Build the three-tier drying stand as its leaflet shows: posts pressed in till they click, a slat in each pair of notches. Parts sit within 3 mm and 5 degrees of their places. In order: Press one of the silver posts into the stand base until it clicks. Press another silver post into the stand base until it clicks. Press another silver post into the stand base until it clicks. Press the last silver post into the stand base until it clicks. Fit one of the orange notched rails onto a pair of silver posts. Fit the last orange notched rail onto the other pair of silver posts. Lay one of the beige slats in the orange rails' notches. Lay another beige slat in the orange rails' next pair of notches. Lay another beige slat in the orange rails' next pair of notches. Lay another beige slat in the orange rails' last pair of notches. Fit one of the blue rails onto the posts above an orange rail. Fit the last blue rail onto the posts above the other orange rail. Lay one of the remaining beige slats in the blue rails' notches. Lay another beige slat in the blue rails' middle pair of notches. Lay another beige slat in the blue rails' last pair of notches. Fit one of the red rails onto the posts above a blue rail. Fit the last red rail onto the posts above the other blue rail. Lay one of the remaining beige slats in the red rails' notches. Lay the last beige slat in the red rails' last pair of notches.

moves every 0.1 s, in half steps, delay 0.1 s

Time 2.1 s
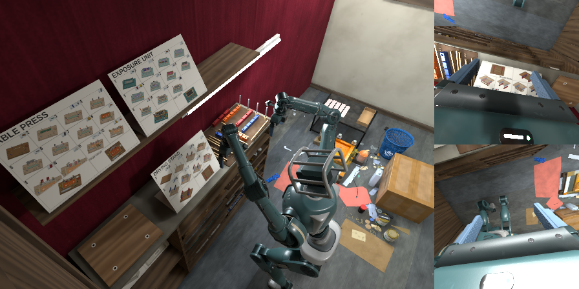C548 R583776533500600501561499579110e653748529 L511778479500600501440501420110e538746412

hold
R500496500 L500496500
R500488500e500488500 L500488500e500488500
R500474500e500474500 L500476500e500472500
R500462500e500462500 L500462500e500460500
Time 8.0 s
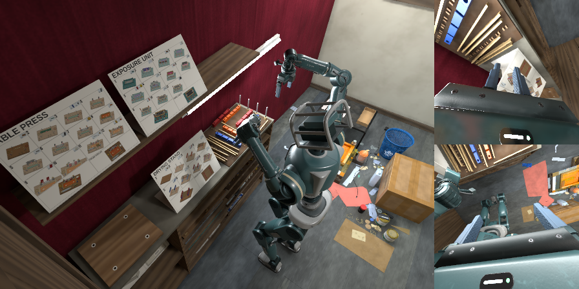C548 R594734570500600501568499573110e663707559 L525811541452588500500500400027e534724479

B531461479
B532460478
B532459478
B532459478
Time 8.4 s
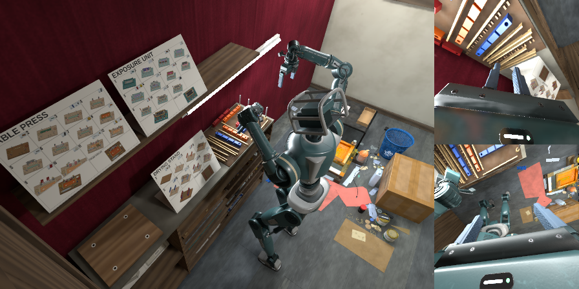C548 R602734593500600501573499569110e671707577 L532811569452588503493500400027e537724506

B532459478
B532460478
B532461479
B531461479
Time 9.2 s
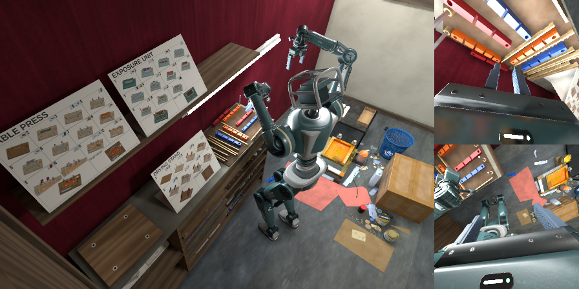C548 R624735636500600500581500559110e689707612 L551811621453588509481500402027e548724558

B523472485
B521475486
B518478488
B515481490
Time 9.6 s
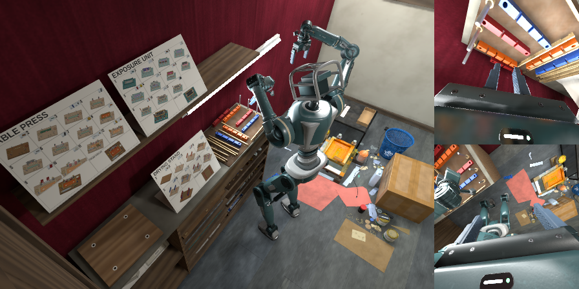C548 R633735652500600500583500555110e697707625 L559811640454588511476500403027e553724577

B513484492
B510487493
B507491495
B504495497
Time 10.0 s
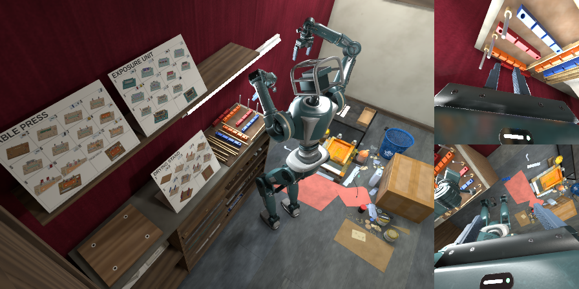C548 R638734660500600500585500553110e702707632 L565811650454588512474500403027e557724587

hold
hold
hold
hold
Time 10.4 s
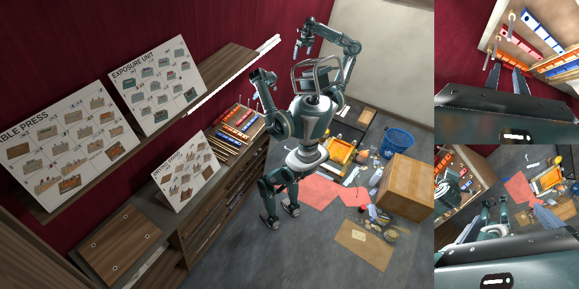C548 R639734661500600501585500553110e703707633 L566811652454588513473500404027e558724589

hold
E504500
E523502
E554504
E588506
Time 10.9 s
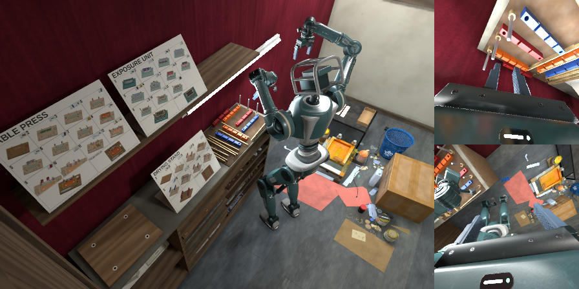C548 R639734661500600501585499553110e703707633 L566811652454588513473500404027e558724589

E615508
E627509
E623509
E601507
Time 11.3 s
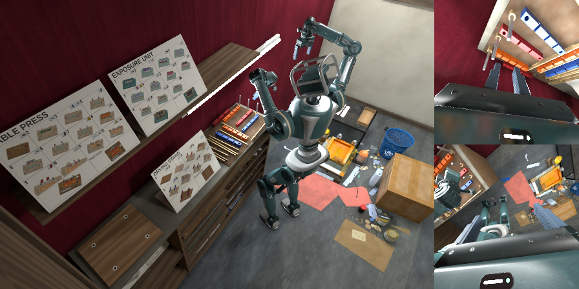C548 R639734661500600501585499553110e703707633 L566811652454588513473500404027e558724589

E566505
hold
hold
hold
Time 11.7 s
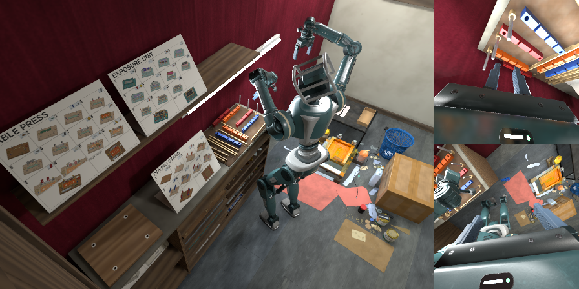C548 R639734661500600501585499553110e703707633 L566811652454588513473500404027e558724589

hold
hold
hold
L492500510
L482502520
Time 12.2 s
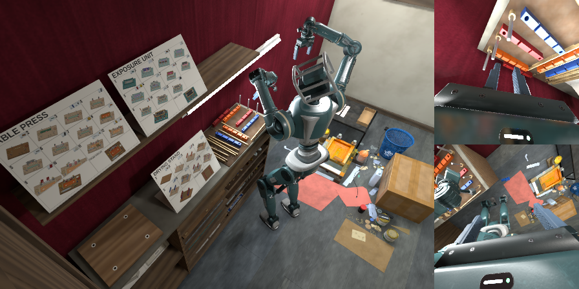C548 R639734661500600501585499553110e703707633 L566811652454588513473500404027e558724589

L469506537e478532513
L459510549e476546519
L448518564e480556523
L443524569e483570528
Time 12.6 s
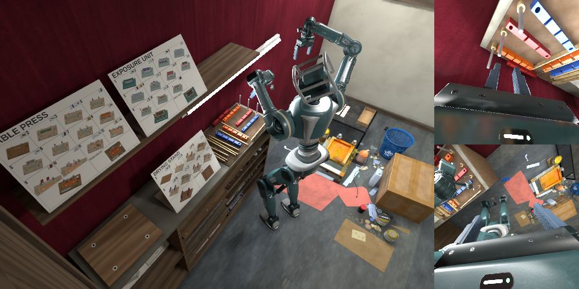C548 R639734661500600501585500553110e703706633 L560812659454588512474500404027e554730592

L448530564
L455532550
L473526534
L484518520e498530509
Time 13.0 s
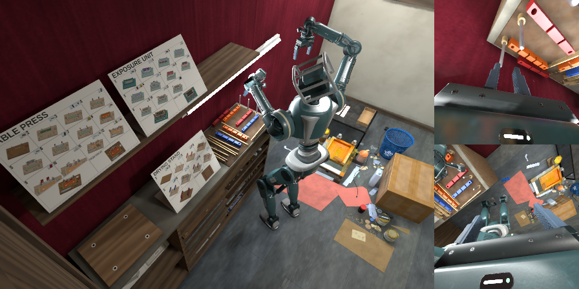C548 R639734661500600501585499553110e703707633 L548818672454588512474499403027e553744598

L494510509
hold
hold
hold
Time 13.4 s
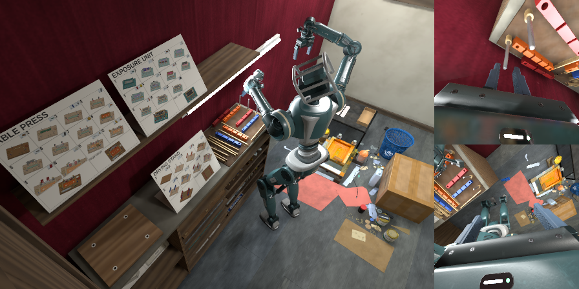C548 R639734661500600501585499553110e703707633 L546820674454588512474500404027e553748599

hold
hold
hold
L493512504
L485526507
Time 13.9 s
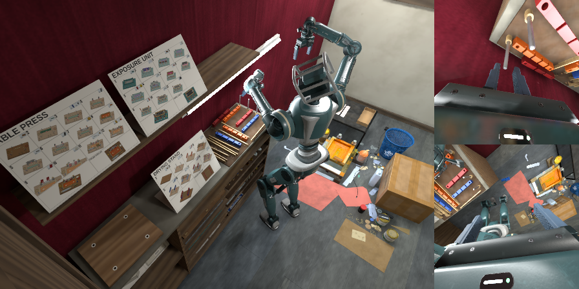C548 R639734661500600501585499553110e703707633 L546820674454588513473500404027e553748599

L477542509502500500500
L471552510e485550505
L471552510
L477542507
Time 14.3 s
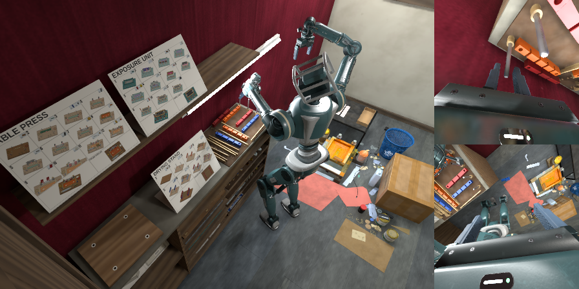C548 R639734661500600501585499553110e703707633 L541830676454588513473500404027e551755600

L485528505500500500500
L492518502
L496508501
hold
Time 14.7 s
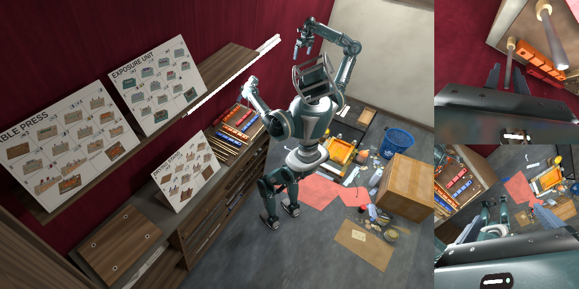C548 R639734661500600501585499553110e703707633 L538835677454588513474500404027e551761601

hold
L500500500500500500472
hold
hold
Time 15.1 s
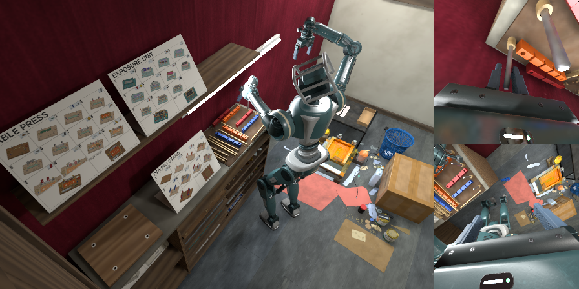C548 R639734661500600501585499553110e703707633 L538835677454588513474500404018e551761601

hold
hold
hold
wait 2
Le496506499
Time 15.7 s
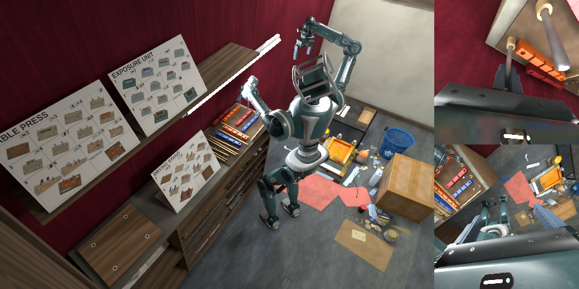C548 R639734661500600501585499553110e703707633 L538835677454588513474500404009e551761601

Le487518495
Le482528494
L500500502e484532493
Le485532495
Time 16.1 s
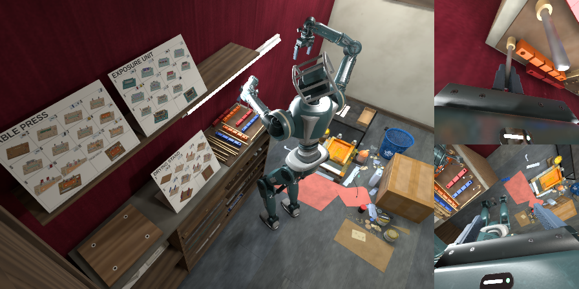C548 R639735661500600501585499553110e703706633 L538835677454588513474500404009e549764600

Le486532491
Le486532493
L500500502502500500500e490530492
hold
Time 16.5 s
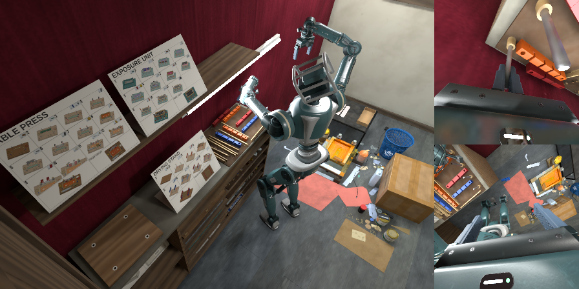C548 R639734661500600501585499553110e703707633 L538835677454588513473500404009e547769599

hold
hold
L500482502
L500464502
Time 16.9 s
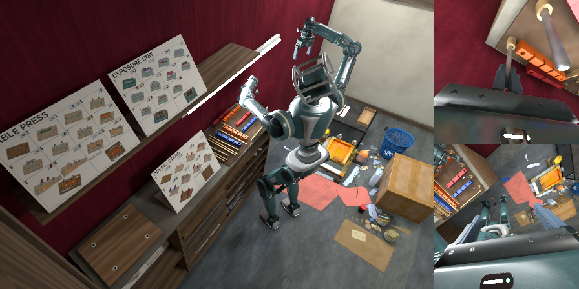C548 R639734661500600501585499553110e703707633 L538835677454588513474500404009e546773598

L500444500
L499434496
L491436475
L479450449500496500500
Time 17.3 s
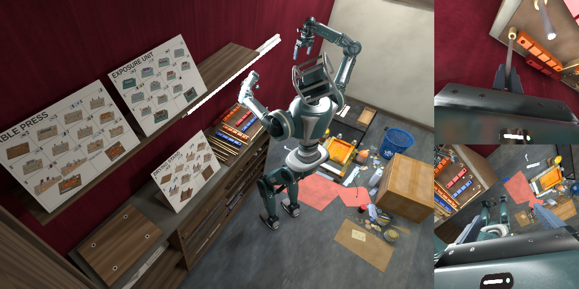C548 R639734662500600501585500553110e703707633 L538823676454588514474501404009e544767598

L464470418498492500500
L454484391498490498500
L449486376498488498500
L448480370498488498500
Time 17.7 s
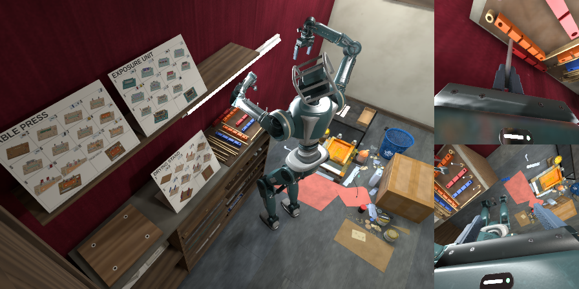C548 R639734662500600500585500553110e703707633 L531817658454588511478501402009e529761586

L448476370498488500500
L448474370498488500500
L448474370498490500500
L450472370498490498500
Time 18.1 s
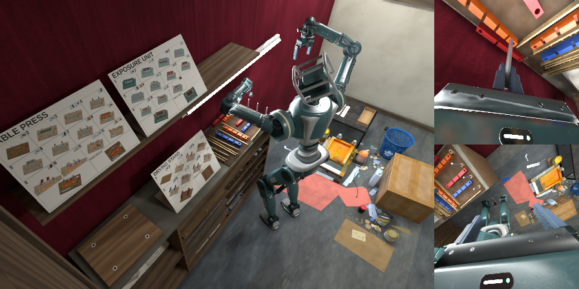C548 R639734661500600500585500553110e703707633 L520812631453588508486501401009e514757563

L450472370498488498500
L450472370498488498500
L450472372498488500500
L452472371498488500500
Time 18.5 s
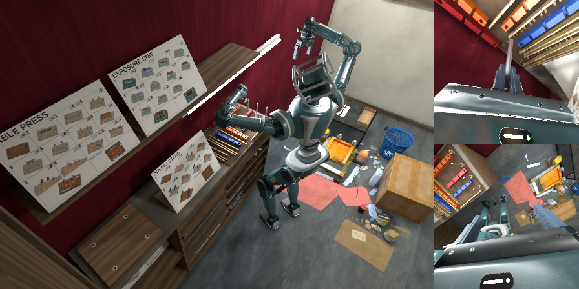C548 R639734661500600500585500553110e703707633 L510806604453588504493501400009e506757536

L452472369498488500500
L451472367498488498500
L452474369498488498500
L454474369498490498500
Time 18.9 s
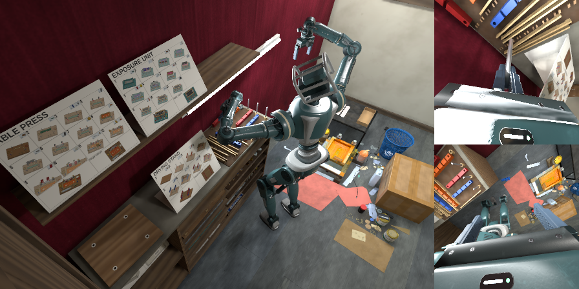C548 R639734661500600500585500553110e703707633 L500800577453588500501501400009e509762508

L462472367498490500500
L468472368498488500500
L477476382498490500500
L485480399498492498500e558526435
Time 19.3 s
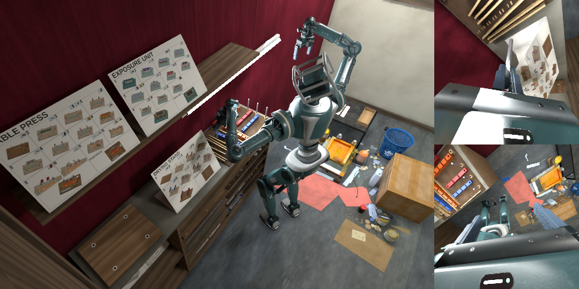C548 R639734661500600501585500553110e703707633 L493794550454589497508501400009e521771484

L491486426498494498500e547506451
L494492452e532496469
L495496478500498500500
L498498492500498500500
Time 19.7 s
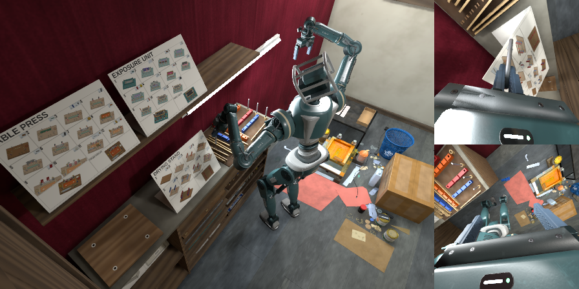C548 R639734661500600501585500553110e703706633 L491791535454589495512500401009e531774473

hold
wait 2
B499501500
B499503500
B498506500
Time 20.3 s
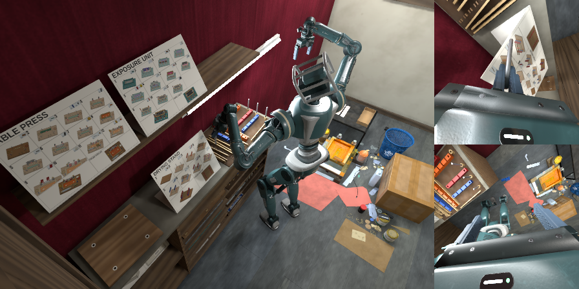C548 R639734661500600501585500553110e703706633 L491791535454589494512500401009e531774472

B497508500
B496511500
L500500500 B496513500
B495515500
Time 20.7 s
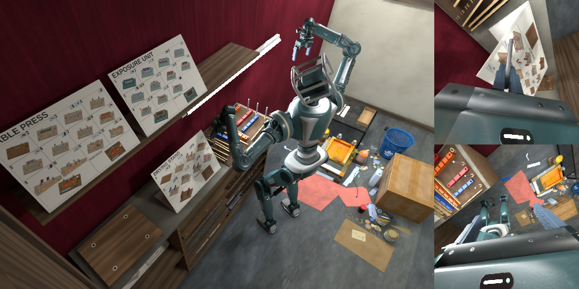C548 R637734658500600501585500553110e701706630 L488791532454589494512500401009e529774470

B494517501
B493519501
B492521500
B492523500
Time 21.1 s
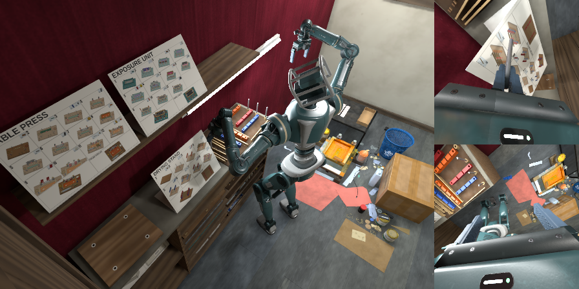C548 R632734652500600501585500553110e696706624 L483791525454589494512500401009e525774464

B491525500
B491527501
B490529500
B489530500
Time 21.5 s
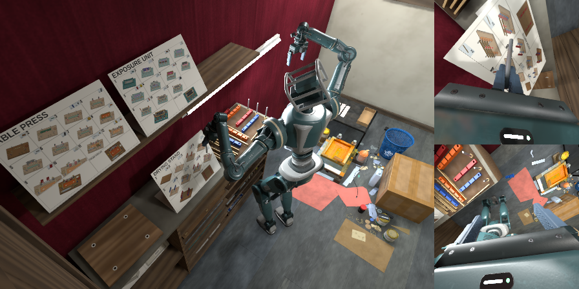C548 R624734643500600501585500553110e689706616 L476791516454589494513500401009e518774455

B488532500
B488533501
B488535501
B488536501
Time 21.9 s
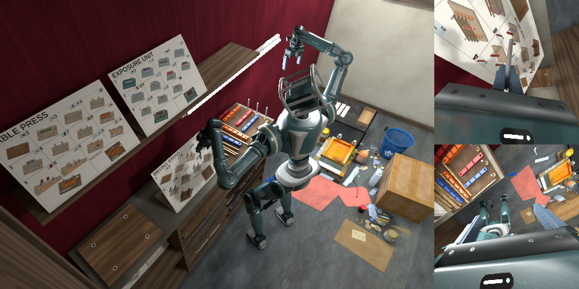C548 R615734631500600501585500553110e680706604 L467791505454589494513500401009e509774444

B487537500
B486538500
B486539501
B486539501
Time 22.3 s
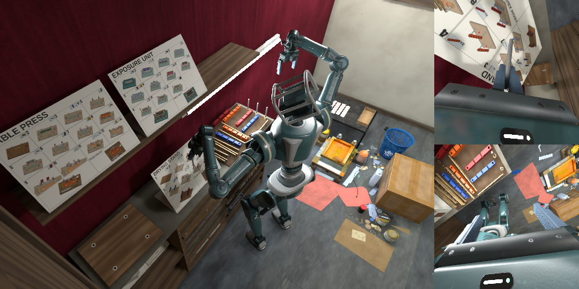C548 R605734618500600501585500553110e670706591 L457791491454589494513500401009e499774431

B486540501
B486541500
B485542500
B485542500
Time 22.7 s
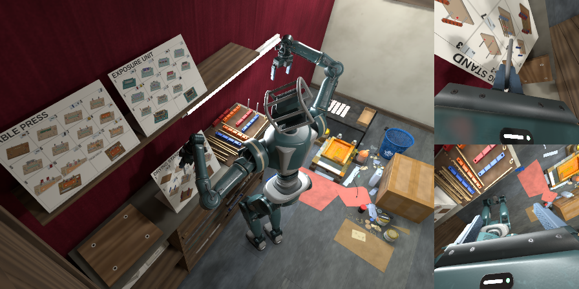C548 R593734604500600501585500553110e659706577 L446791477454589494513500401009e488774416

B485542501
B485541501
B485541501
B485542500
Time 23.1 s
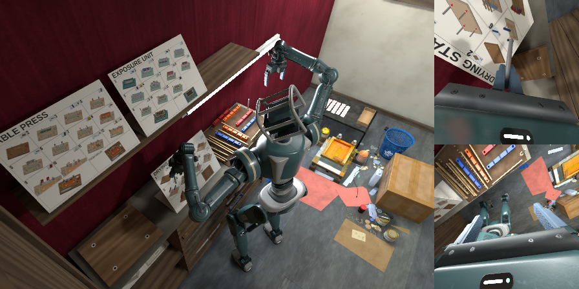C548 R582734589500600501585499553110e647706563 L434791462454589494513500401009e477774401

B486541500
B486540501
B486539501
B486539501
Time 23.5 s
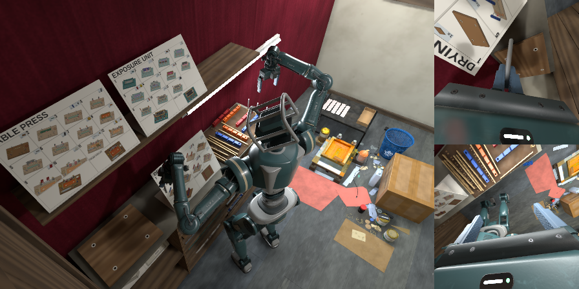C548 R570734575500600501584500553110e636706548 L423791447454589494513500401009e466774386

B487538500
B487537500
B488535500
B488534501
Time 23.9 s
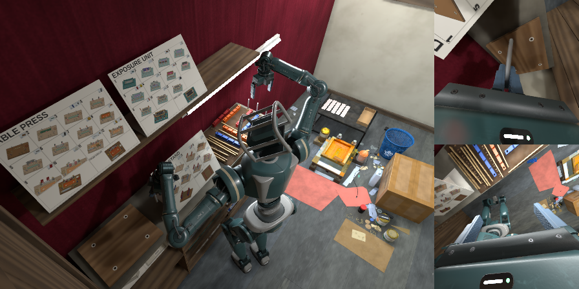C548 R560734561500600501584499554110e625706535 L413791433454589494513500401009e455774373

B488533501
B489531501
B489530500
B490528500
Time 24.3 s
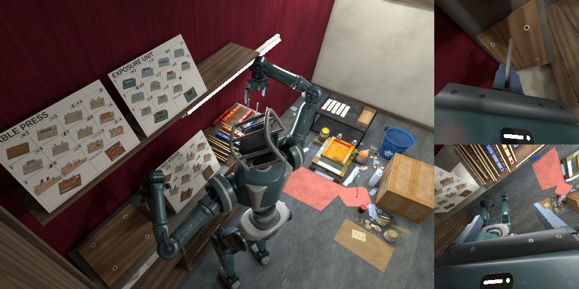C548 R551734549500600501584499554110e616706523 L404791421454589494514500401009e446774361

B491526500
B492524501
B492523501
B492521500
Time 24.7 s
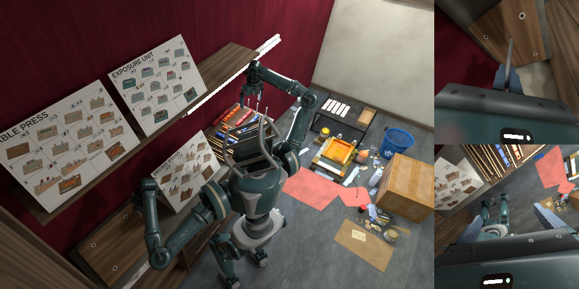C548 R543734540500600501584499554110e609706514 L397791412454589494514500401009e439774351

B493518500
B494516500
B495514500
B496512500
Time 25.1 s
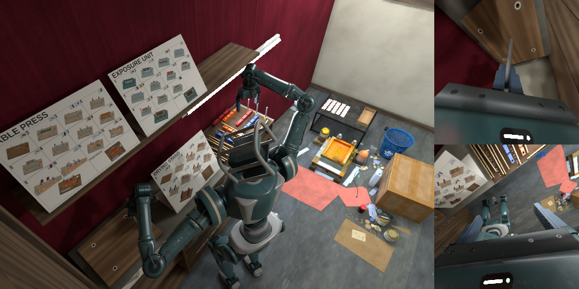C548 R539734534500600501584499554110e603706507 L392791406454589494514500401009e434774344

B497509500
B498507500
B498505500
hold
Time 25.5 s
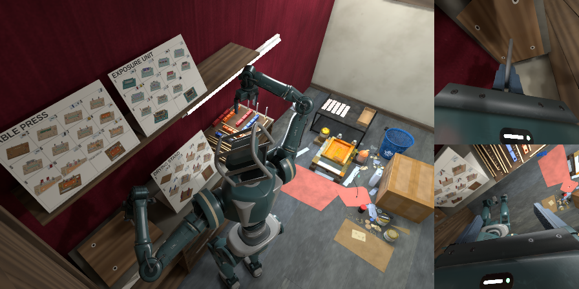C548 R536734531500600501584499554110e601706503 L390791403454589494514500401009e431774341

hold
hold
hold
hold
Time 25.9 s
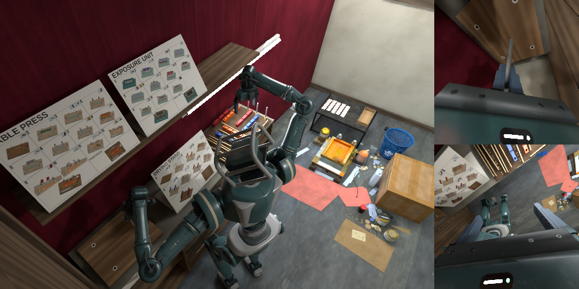C548 R536734531500600501584500554110e600706503 L390791402454589494514500401009e431774340

L498500498
L487500498
L471502498e500484500
L446504494e501472496
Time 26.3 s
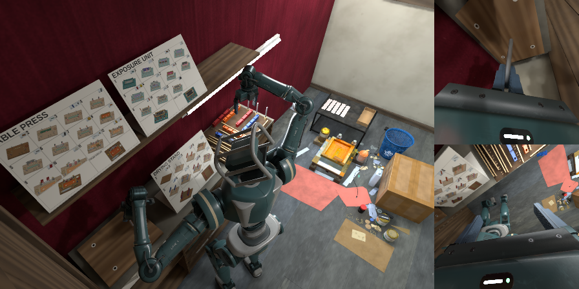C548 R536734531500600501584500554110e600706503 L388791402454589494514500401009e431774340

L425510490e498474500
L406524488e491484506
L394540488e487496515
L396560488500502502500
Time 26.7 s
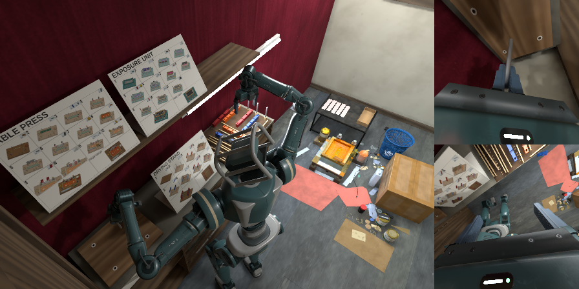C548 R536735531500600501584500554110e600706503 L371795400455589493514499401009e430769341

L402574489
L408584488
L408584489
L404578488
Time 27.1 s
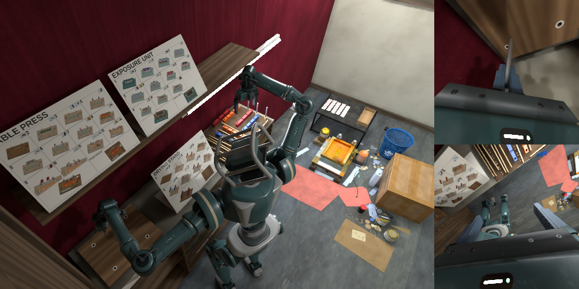C548 R536734531500600501584500554110e601706503 L351810397454589493513499401009e426768345

L404570486502502500500
L414556488
L429544492
L452532495
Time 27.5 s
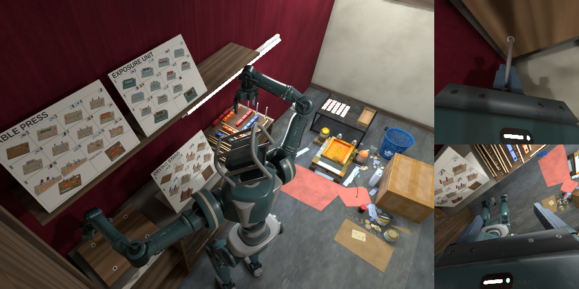C548 R536734531500600501584500554110e601706503 L332824394455589494512500401009e419768354

L473522497
L487510498
hold
L500500500
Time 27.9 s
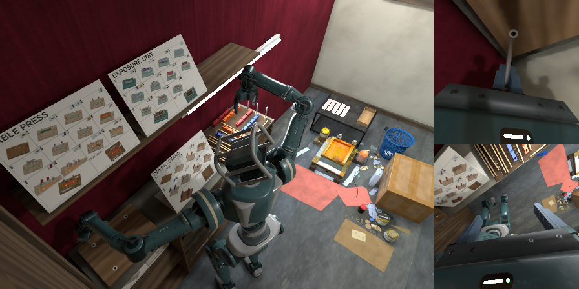C548 R536734531500600501584500554110e601706503 L326828394454589494512500401009e415768359

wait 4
L506506499500500502500
L512514498
L512518498
L508516498
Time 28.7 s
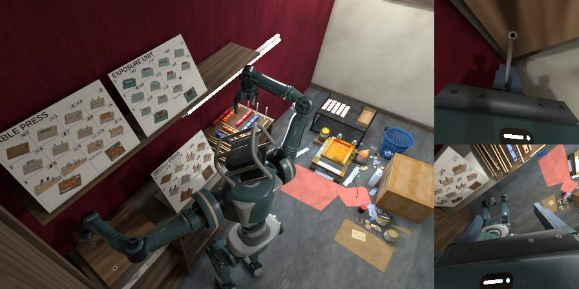C548 R536734531500600501584499554110e600706503 L328829393453588494512500401009e416768358

L504514501
L502514500
hold
L500516500500500498500
